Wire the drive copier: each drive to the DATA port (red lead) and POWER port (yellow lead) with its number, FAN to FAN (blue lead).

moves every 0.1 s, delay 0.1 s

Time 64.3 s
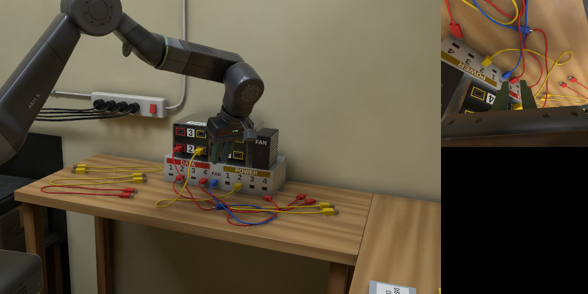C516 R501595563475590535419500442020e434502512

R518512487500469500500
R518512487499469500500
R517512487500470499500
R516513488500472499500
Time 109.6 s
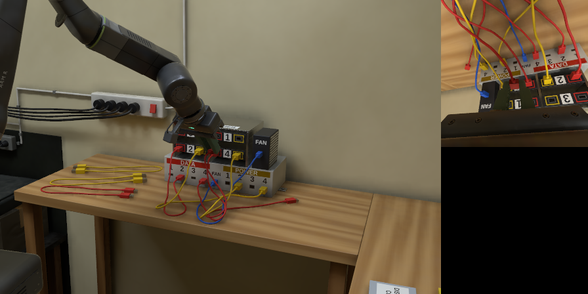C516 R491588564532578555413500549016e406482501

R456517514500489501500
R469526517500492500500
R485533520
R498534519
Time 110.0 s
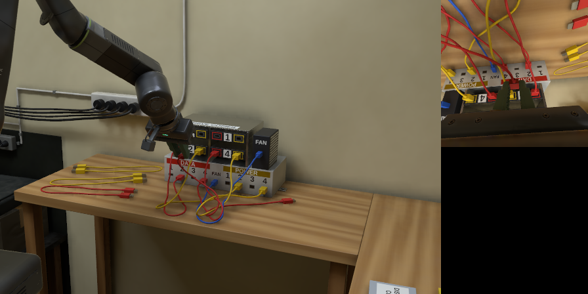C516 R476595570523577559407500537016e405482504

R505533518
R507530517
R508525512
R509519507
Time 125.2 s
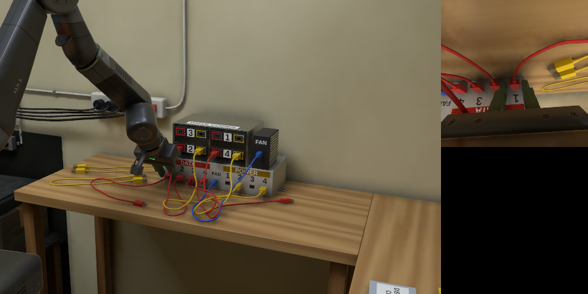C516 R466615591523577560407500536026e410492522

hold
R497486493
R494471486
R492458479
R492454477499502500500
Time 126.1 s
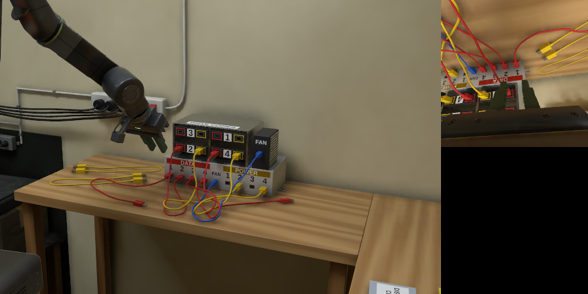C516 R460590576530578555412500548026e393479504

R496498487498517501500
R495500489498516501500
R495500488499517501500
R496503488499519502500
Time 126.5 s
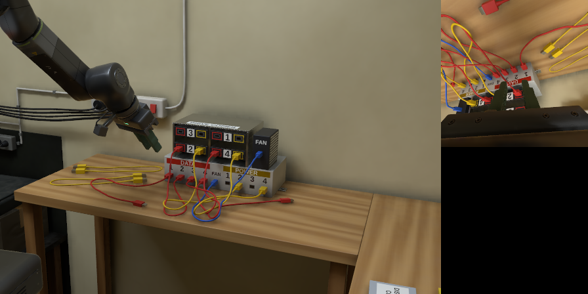C516 R457590570541581542429500570026e387477500

R496505488499521502500
R496507487498523502500
R495510484498528503500
R494514483498532504500
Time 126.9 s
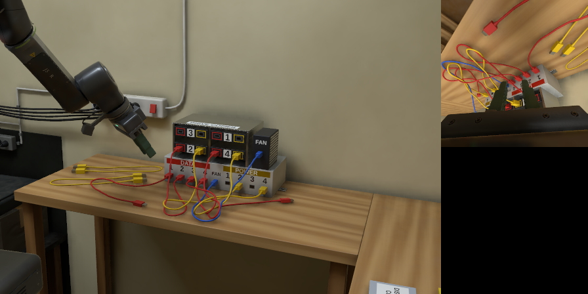C516 R455593564550584524457500590026e387478502

R494515483499534504500
R494516482499533505500
R494516482500532505500
R494518484500531504500
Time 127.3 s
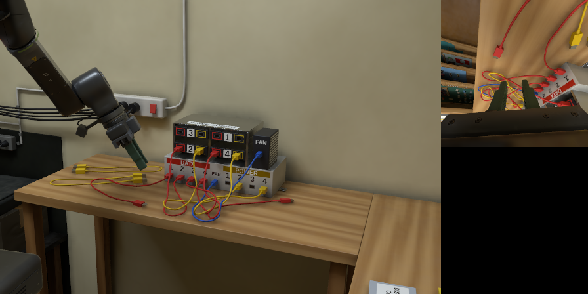C516 R453599558550587501499499600026e388479508

R495519485500529504500
R495520486501526504500
R496522488501521503500
R497520492500514502500
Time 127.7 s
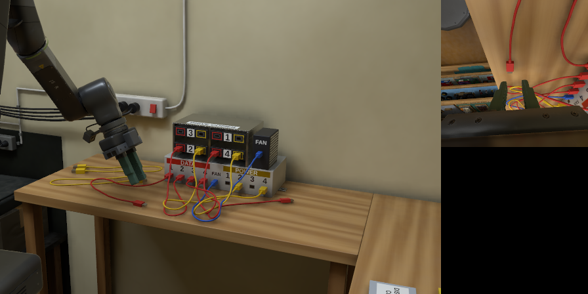C516 R451607552541589483539499592026e391483516

R499512496500507501500
hold
hold
R499508499500499500500
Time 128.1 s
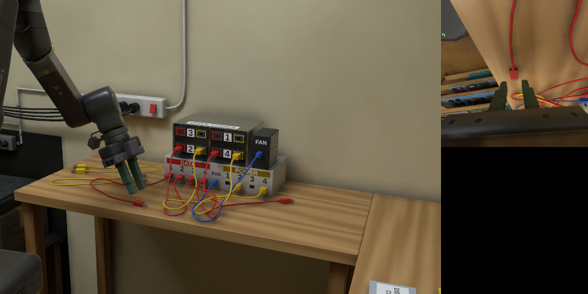C516 R450612551539590480547500588026e393486521

R499516500500498499500
R500518500
R499515500500499500500
R499509499
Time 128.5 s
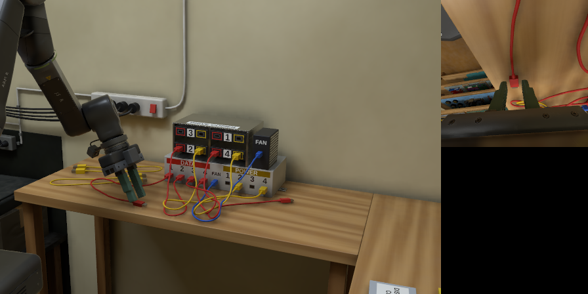C516 R450618551540590480546500589026e395488525

hold
hold
R499500499500500500474
hold
hold
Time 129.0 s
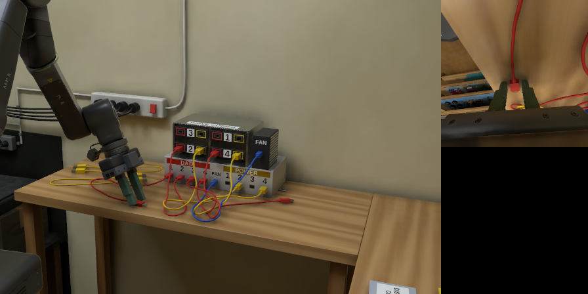C516 R450620551539590480545500589026e396489526

R500499500
hold
hold
hold
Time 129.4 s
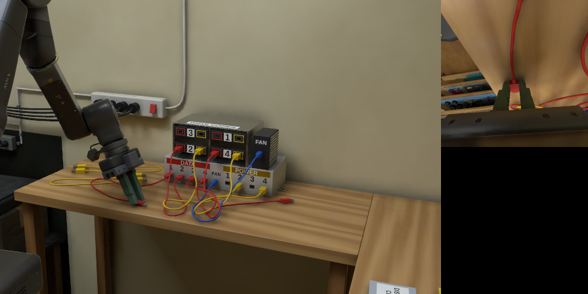C516 R450620551539590480545500589016e396489526

hold
R500486498
R500473494500498500500
R501465482500494500500
R503466473500488500500
R512469479500479500500
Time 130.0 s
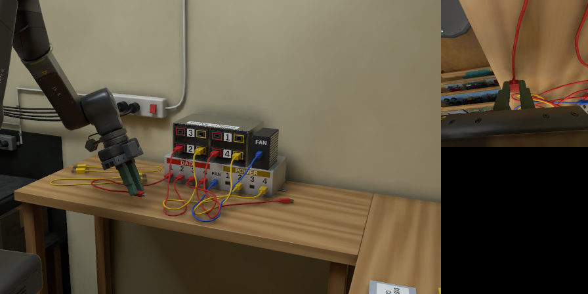C516 R450611548540590482542500591016e393484518

R520474493500472500500
R526478506500470500500
R528479513500469499500
R528479517500468499500
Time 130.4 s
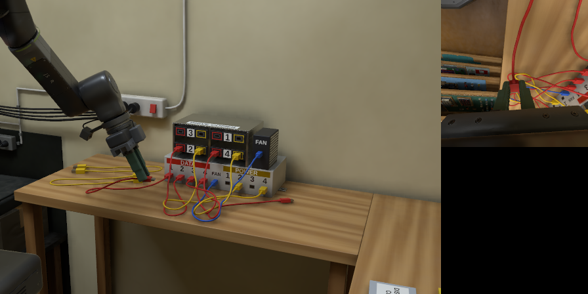C516 R458599543543590498506500600016e389478502

R528479520500468500500
R529479521500468500500
R530479522500468499500
R529479522500468499500
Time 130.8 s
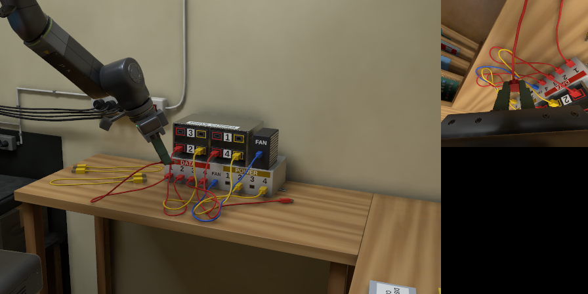C516 R470591551540590518461499592016e392478499

R529479523499468500500
R528481524499469500500
R527484525500470500500
R526490526500473500500
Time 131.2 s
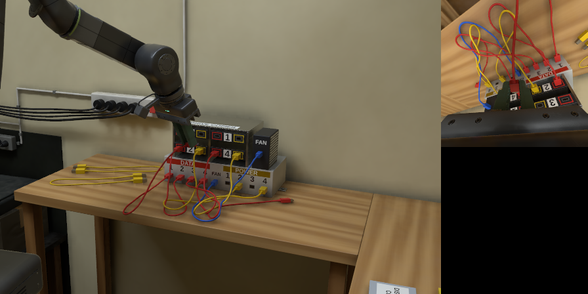C516 R484582560528590533424500565016e399480501

R523497527500477500500
R516506524500486499500
R510510519501493499500
R504506510
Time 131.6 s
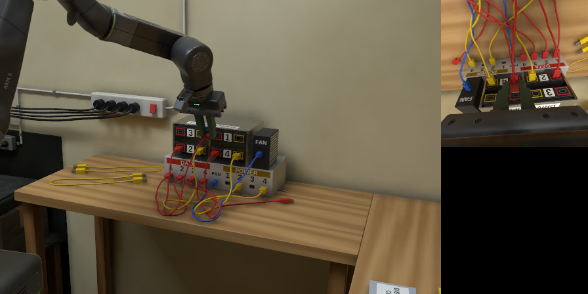C516 R494581570516590540407500538016e411486507

R500502503
hold
R499499499
hold
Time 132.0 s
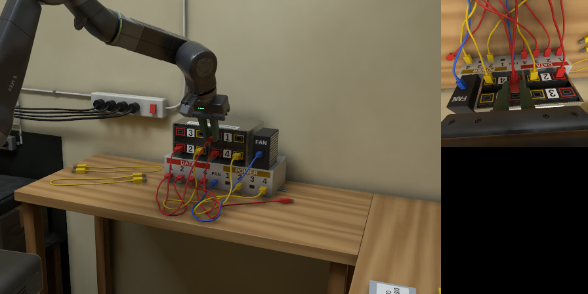C516 R495583573516590541407500536016e413488509

hold
hold
R500499503499500500500
R501499506
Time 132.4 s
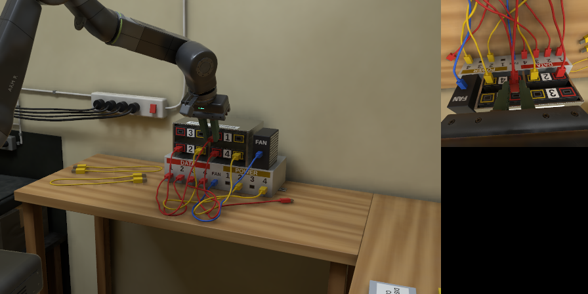C516 R496583573516590541407500536016e413488509

R501499507499500500500
R501499506
R501499505
R501499505
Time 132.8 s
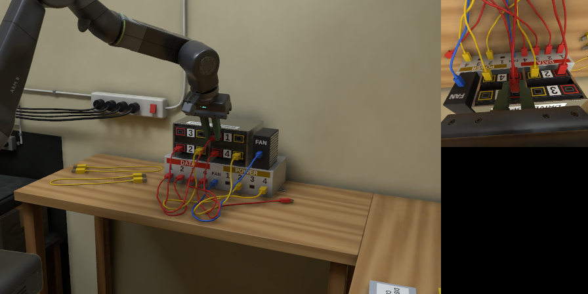C516 R497583576515590540407500536016e414489511

R501499505501500500500
R501500506
R501500505
hold
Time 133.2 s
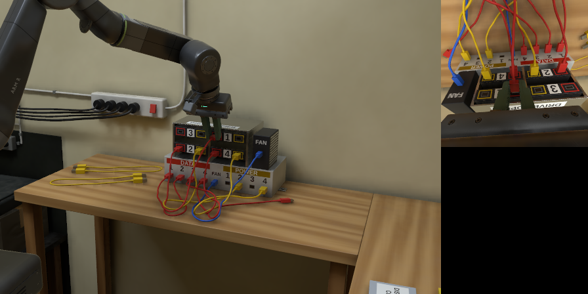C516 R497583577515591540407499536016e415490512

R501500504
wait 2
R502500507502500499500
R503501510503500498500
R503501511504501498500
R503501511
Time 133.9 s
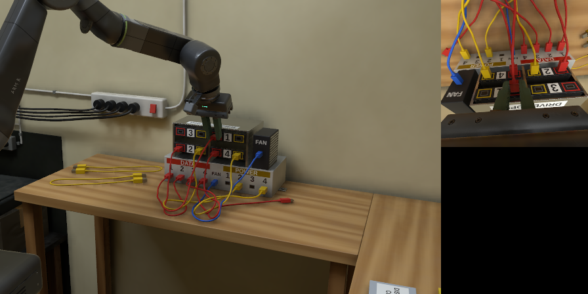C516 R497583578515590541407500536016e416490513

R503501509503500499500
hold
hold
R501500503500500499500
R499499499499500500500
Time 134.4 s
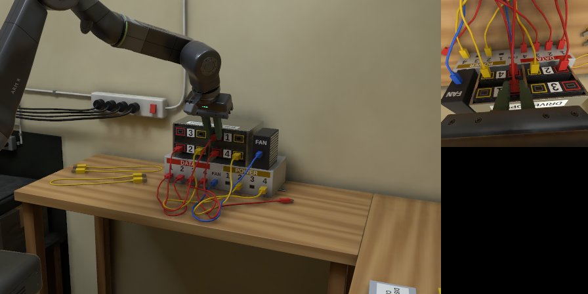C516 R498583578515590542407499536016e416490513

R499499498499500500500
R499499498500500500510
hold
hold
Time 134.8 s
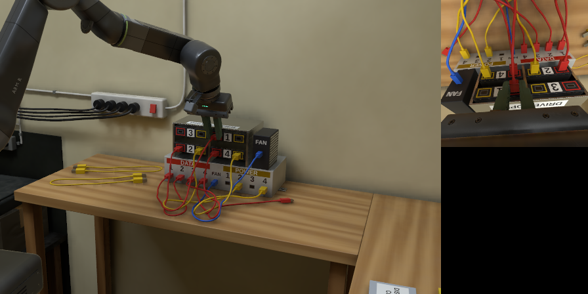C516 R498583578515590540407500536016e415490513

hold
hold
hold
R493488493500502499500
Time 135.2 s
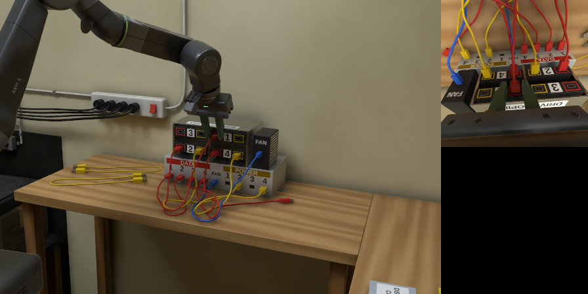C516 R498583578515590540407499536026e415490513

R484479488501505499500
R468482491505514498500
R456495500508522497500
R454505507507523496500
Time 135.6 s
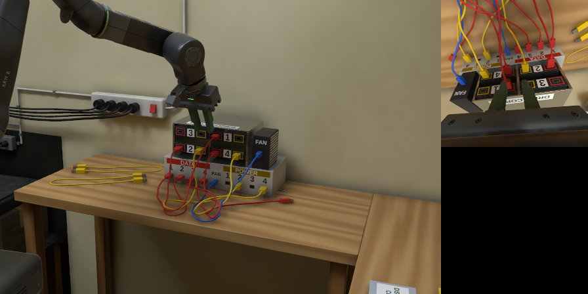C516 R488577575523588542413500549026e407484508

R461510510506521495500
R467512510505519496500
R470511510505517496500
R473510509504515496500
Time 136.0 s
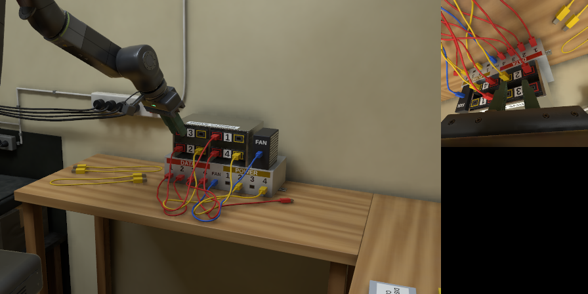C516 R473581580541583539431500573026e394480506

R474510509504514496500
R473510509504514496500
R471511510504515496500
R470512510504517495500
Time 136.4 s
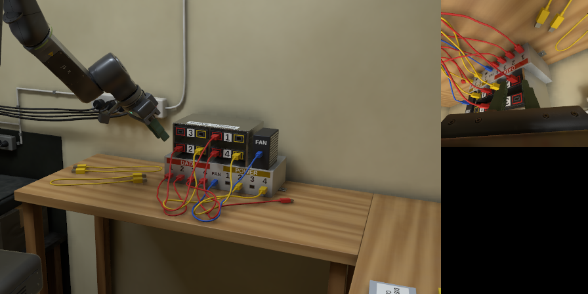C516 R461586585554578532448501585026e390480510

R470514510504518494500
R469521511504518494500
R470528511503516494500
R477534508502512496500
